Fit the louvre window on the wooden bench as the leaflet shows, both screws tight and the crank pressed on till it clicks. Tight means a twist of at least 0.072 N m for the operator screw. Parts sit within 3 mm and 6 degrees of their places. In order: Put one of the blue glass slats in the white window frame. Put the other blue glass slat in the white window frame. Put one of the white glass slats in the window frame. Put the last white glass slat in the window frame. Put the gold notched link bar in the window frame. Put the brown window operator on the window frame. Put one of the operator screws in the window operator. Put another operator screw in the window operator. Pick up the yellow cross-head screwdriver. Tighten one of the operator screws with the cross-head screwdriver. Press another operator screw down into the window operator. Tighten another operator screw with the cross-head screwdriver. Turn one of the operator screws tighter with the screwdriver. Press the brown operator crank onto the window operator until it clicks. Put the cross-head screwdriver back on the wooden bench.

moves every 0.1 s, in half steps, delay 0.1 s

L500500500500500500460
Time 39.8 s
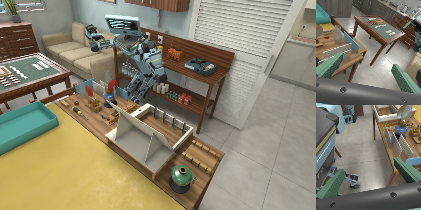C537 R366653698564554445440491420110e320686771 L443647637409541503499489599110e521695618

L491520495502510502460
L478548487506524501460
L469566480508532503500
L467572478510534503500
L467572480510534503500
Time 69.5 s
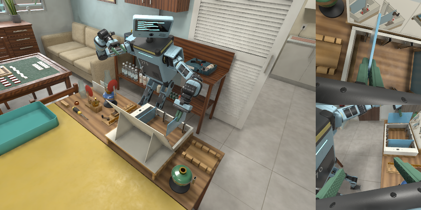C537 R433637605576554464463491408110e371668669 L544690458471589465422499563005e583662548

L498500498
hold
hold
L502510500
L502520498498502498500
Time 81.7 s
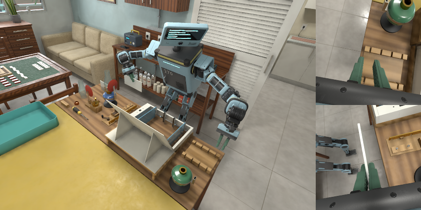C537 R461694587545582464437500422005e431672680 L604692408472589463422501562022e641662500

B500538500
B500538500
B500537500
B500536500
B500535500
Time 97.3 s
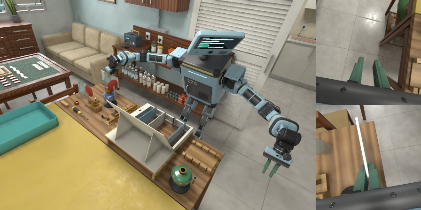C537 R401693603463589528559499581005e474656642 L651692371472589463422501562022e688662462

R560434480500486500500
R569452472500482500500
R577472461500478500500
R584486452500476498500
R590494447500476498500e503492510
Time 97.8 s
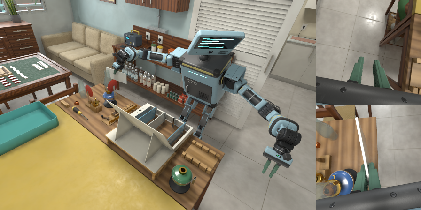C537 R419680595459589521545500589005e477652648 L651692371472589463422501562022e688662462

R592498447500476500500
R593498445500474500500
R595500443500472498500
R593500445500474498500
R591500445500474498500
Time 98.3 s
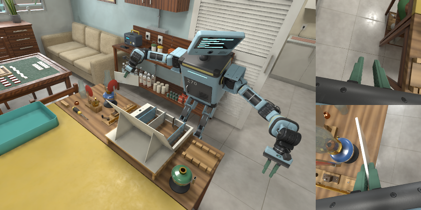C537 R443680580455589511522500598005e477652648 L651692371472589463422501562022e688662462

R593500443500474498500
R591500441500474500500e484502454
R589500440500474500500e482502444
R584498436500474498500e483492434
R581500430500474498500e484478427
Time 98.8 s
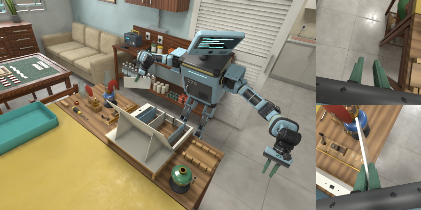C537 R467680564454589500498499600005e473653638 L651692371472589463422501562022e688662462

R577498425500474500500e487462421
R572498422500474500500e493454416
R566498418500474500500e499450415
R561498413500474498500e505450415
R559498411500474498500e510462412
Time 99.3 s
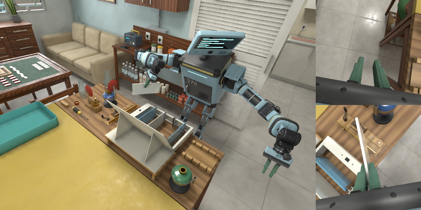C537 R487680543455589489474499597005e470643616 L651692371472589463422501562022e688662462

R558498409500476500500e512480410
R558500407500476500500e519492405
R558498407498474500500e524498410
R558498409498474500500e529496415
R558498409500474500500e533492419
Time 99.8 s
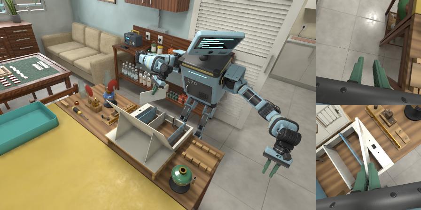C537 R502680518459589479452499588005e475638590 L651692370472589463422501562022e688662462

R558500407500476500500
R558500407500476498500
R556498410498474498500
R554502408498474500500
R550508408498476500500
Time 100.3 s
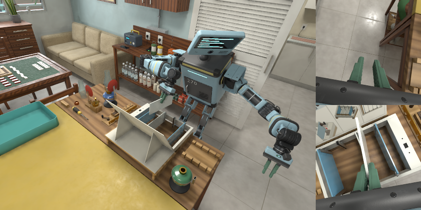C537 R518680493466589470433499574005e485637569 L651692371472589463422501562022e688662462

R536520410500480500500
R522534412500482500500
R511544432498488498500
R505546459498492498500
R500530482
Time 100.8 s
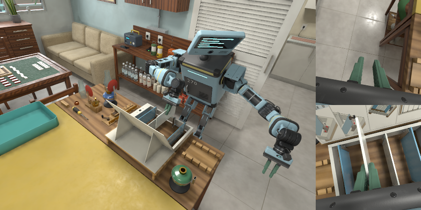C537 R525689471471589465422499563005e497642554 L651692370472589464422501562022e688662462

hold
hold
hold
R504508497
R507518495
R507522495500502500500
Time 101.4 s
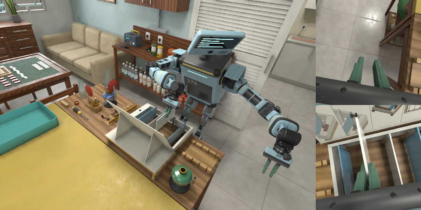C537 R525693469471589465421499562005e499646552 L651692371472589463422501562022e688662462

R504522497
R502524500
R500528500e498508500
R498536498
R498540498
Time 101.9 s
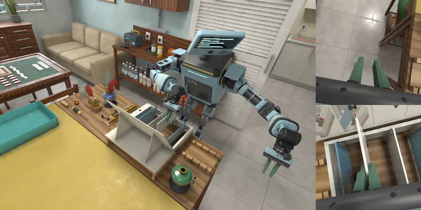C537 R526699469471589465422499563005e499648552 L651692371472589463422501562022e688662462

R498548498498500500500
R498558498
R498558498
R500550498
R498538498
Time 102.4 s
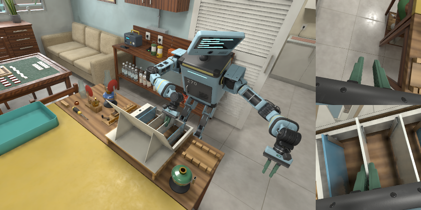C537 R526714469471589465422500562005e500657552 L651692371472589463422501562022e688663462

R498524498
R500512498
hold
hold
R498510498500500500517
hold
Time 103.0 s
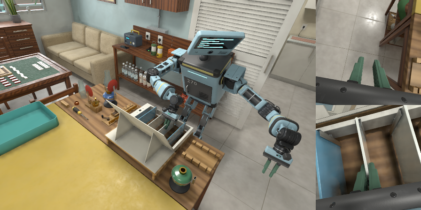C537 R526718469471589464422500562005e500658552 L651692371472589463422501562022e688663462

hold
hold
R502494500
R500464500
R496430501
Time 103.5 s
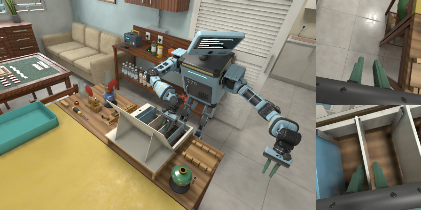C537 R526719469471589464422500562022e500659551 L651692371472589463422501562022e688663462

R479420509499498496500
R460432518497494492500
R437446529494492489500e442474560
R422456535494492485500e434480578
R412468538494494487500
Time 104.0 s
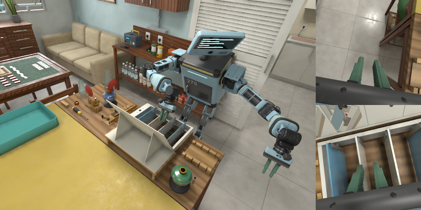C537 R518701472477589461420505559022e491650560 L651692371472589464422501562022e688662462

R411478540493494491500
R409484543493496495500
R407490543494500499500
R405498547494502501500
R408502549494502503500
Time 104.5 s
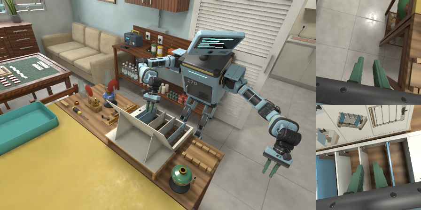C537 R493695484485588454418515555022e477650582 L651692371472589463422501562022e688662462

R408506551495502507500e477500572
R408510553497504508500
R409512555499506510500
R409518557499506510500
R411522560502506512500
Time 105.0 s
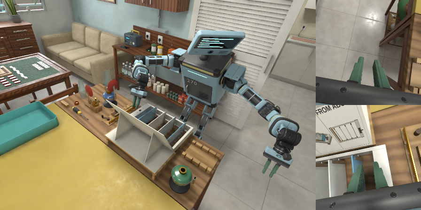C537 R468697498478585452419512557022e471651601 L651692371472589463422501562022e688662462

R414524562502506514500
R416524562502506516500e497502553
R421524557502506514500e498500547
R452514535501504508500
hold
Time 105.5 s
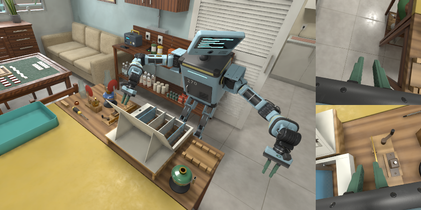C537 R444703516464582455422500562022e470653618 L651692371472589464422501562022e688663462

R500498500
hold
R500506500
R500538500
R500572502
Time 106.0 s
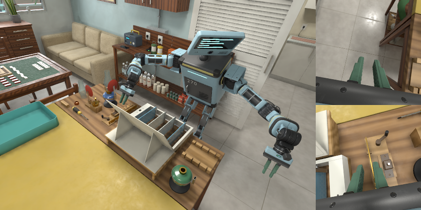C537 R443705517464582455422500562022e470655618 L651692371472589463422501562022e688662462

R501588504
R501586504
R500572502
R502558500500498500500e503516492
R500548500
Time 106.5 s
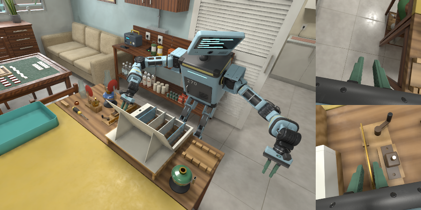C537 R443725517464582455422500562022e471662616 L651692371472589463422501562022e688663462

R500542502
R500526502
hold
hold
R502500500500500500478
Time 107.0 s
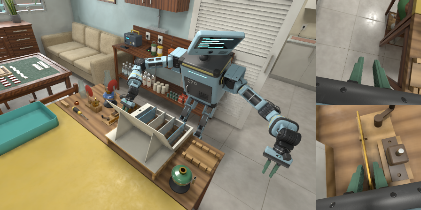C537 R443733518464582455421500562022e471665615 L651692371472589464422501562022e688662462

hold
R500500500
hold
R500496498
R500484498
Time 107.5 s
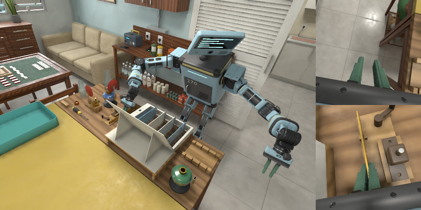C537 R443733518464582455421500562004e471665615 L651692371472589463422501562022e688662462

R500468500500500500500
R500446500
R502430500
R514418498500494500500
R530418496500486500500e496462517
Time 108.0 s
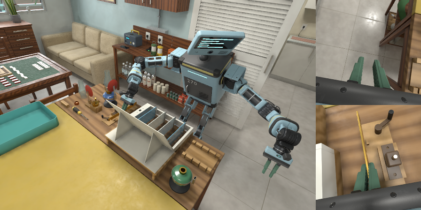C537 R443723517464582455421500562004e471661617 L651692371472589463422501562022e688662462

R551420491500476500500
R569422489500468500500
R577422488500466500500
R579424487500464500500
R579424487500464500500
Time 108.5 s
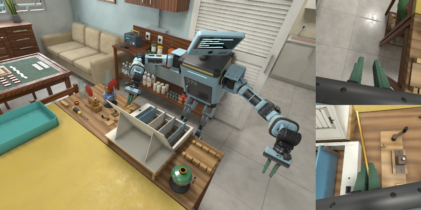C537 R458701515475582448409499542004e470653620 L651692371472589463422501562022e688662462

R579424489500464500500
R581426489500464500500
R581428487500464500500e501468480
R581440487500464498500
R579452489500464498500
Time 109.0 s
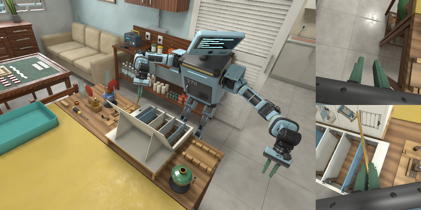C537 R480681512494582443400499509004e470646618 L651692371472589463422501562022e688662462

R580470491500464500500
R579482489500466500500
R581498489500464500500
R582512491500464500500
R582524493500464498500e502504469
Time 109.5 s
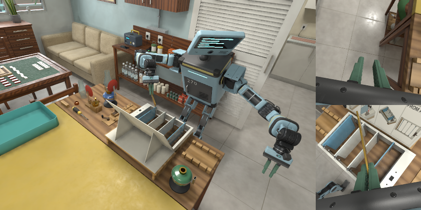C537 R504675508515582445404499472004e470644609 L651692371472589464422501562022e688662462

R582532493500464498500
R580536493500464500500
R582540493500464500500
R582540493500464500500
R582538493500464500500
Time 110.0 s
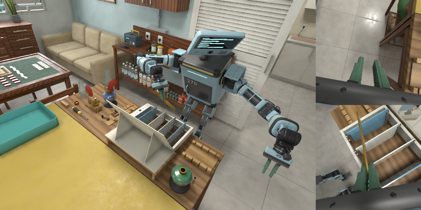C537 R527684506533582453419499441004e472648597 L651692371472589463422501562022e688662462

R580538493500462498500
R574536494500466498500
R546522498500480500500
hold
hold
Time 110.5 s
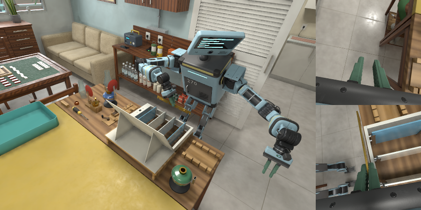C537 R544693504544582464437499422004e475653587 L651692370472589464422501562022e688662462

hold
R493526493
R488554485500500498500e502526500
R488568484e504530497
R488558485
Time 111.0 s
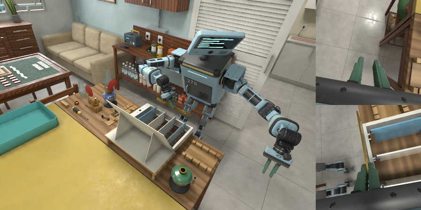C537 R542699503545582464438500422004e475656587 L651692371472589463422501562022e688662462

R493536491500500500500
hold
hold
hold
R498510500
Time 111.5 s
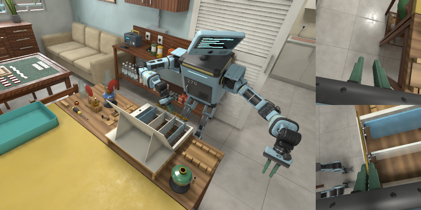C537 R541707501545582464438500422004e476660586 L651692371472589463422501562022e688662462

R498520498
R497520496
R495514495
R495510495
R497508496
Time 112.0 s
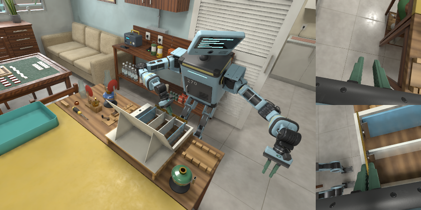C537 R540712500545582464438500422004e476663586 L651692371472589463422501562022e688662462

R498508498
R498512498
R498516500
R500514500
R500508500
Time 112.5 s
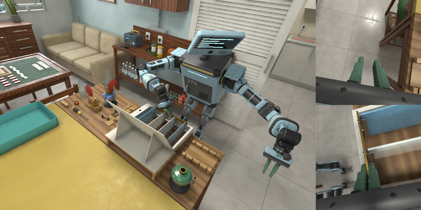C537 R540715500545582464438500422004e477664586 L651692371472589463422501562022e688662462

hold
hold
R500504500502500500518
hold
hold
hold
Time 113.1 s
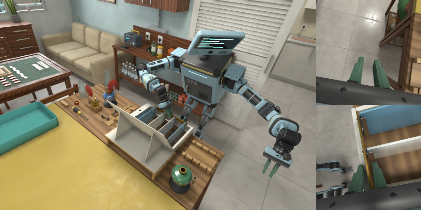C537 R540716500545582465438500422022e477665585 L651692371472589464422501562022e688662462

R500480500
R500446500
R497430508500504500500
R494444527500510500500
R475468536500518500500e480472547
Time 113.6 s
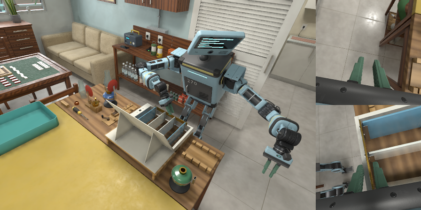C537 R540706500544582464437500423022e476660586 L651692370472589463422501562022e688662462

R446486532500528500500
R427496528500534500500
R423500527500536500500
R423502527500536500500
R423502527500536500500
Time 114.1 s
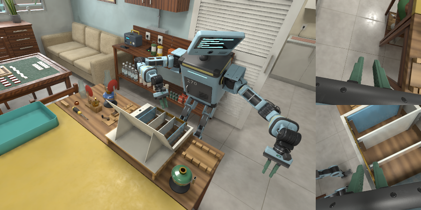C537 R523702510532582452417500445022e471656606 L651692371472589463422501562022e688662462

R421500529500536500500
R423500529500536500500e498490561
R421500527500536500500e501488554
R421500527500536500500
R419502525500536500500
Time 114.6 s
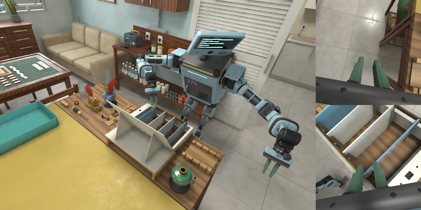C537 R504702517516582445404500472022e470655620 L651692371472589463422501562022e688662462

R416506523502536502500
R412506518502536502500
R409506514500536500500
R407510511500536500500
R402512507500536500500e501496510
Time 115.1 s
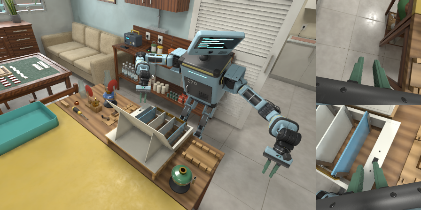C537 R478703523495582443400501510022e472655631 L651692371472589464422501562022e688662462

R397514502500536502500
R397514498500536502500
R397518498500536500500
R395518498500536500500
R395516498500536502500
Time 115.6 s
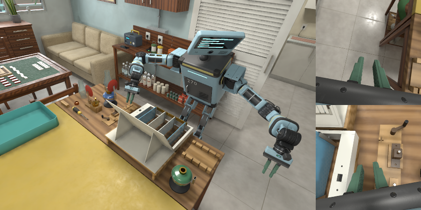C537 R450707524477582448409501542022e471656628 L651692371472589463422501562022e688662462

R395516498500536502500
R421514497500528502500
R461506497500514502500e498494482
Re499492496
hold
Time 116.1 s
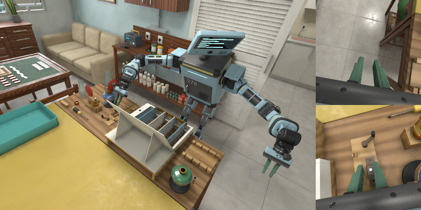C537 R430711524465582455421500562022e470657622 L651692370472589464422501562022e688662462

R502500500500500500500
hold
hold
R500532500500500500522
R500562498
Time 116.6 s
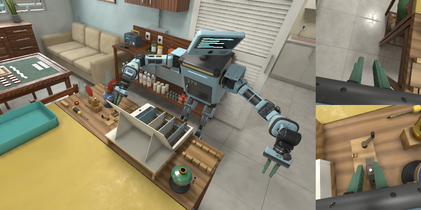C537 R430710524464582455422500562022e471657622 L651692371472589464422501562022e688662462

R500566498
R498552498
R500544500
R502538502
R500522502
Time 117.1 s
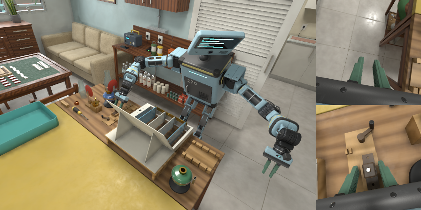C537 R430725523464582455422500562044e471662620 L651692371472589464422501562022e688662462

hold
R500500500
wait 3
R500500500500500500460
R500500500500500500460
R500500500500500500460
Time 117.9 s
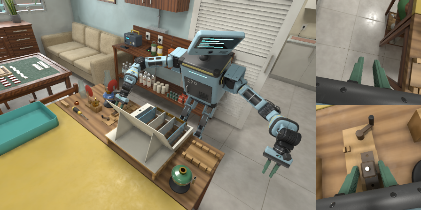C537 R430728523464582455422500562043e471664619 L651692371472589463422501562022e688662462

R500500500500500500471
hold
hold
R500492500
R500480500
R500464498
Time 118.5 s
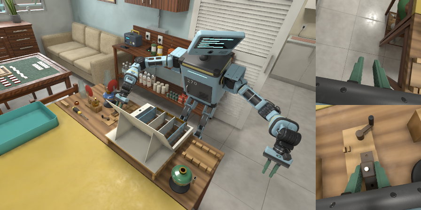C537 R430727524464582455422500562028e471663619 L651692371472589464422501562022e688662462

R500452498
R500440500
R500430500e497470508
R500442500e496470503
R500472500e498486500
